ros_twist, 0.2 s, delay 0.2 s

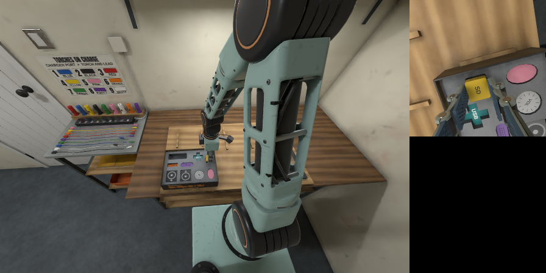R 358 78 106, 0 0 -100, -100 1 0, 35. Base. Camera -4 130 725, 62 -4 -78, -7 -100 0

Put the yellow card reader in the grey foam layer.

twist: {linear: {x: 0.001, y: 0.001, z: -0.013}, angular: {x: 0.00, y: 0.00, z: 0.00}}
gripper: {position: 0.027}
cmd_vel: {linear: {x: 0.000, y: 0.000}, angular: {z: 0.00}}
